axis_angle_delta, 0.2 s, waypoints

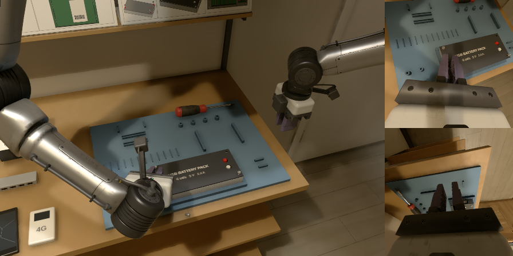R -4 -238 123, 0 0 -100, -100 0 0, 16. L -58 128 96, 77 -35 -53, -41 -91 0, 8. Base. Camera -503 213 688, 67 -25 -69, -31 -95 4

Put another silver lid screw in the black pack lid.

right position: 0.1 0.0 0.0; rotation: 0.33 -0.94 -0.01 0.1
left position: -1.9 -1.0 -0.4; rotation: -0.39 -0.85 -0.35 12.5; gripper: 0.0
base: 0.0 0.0 0.0
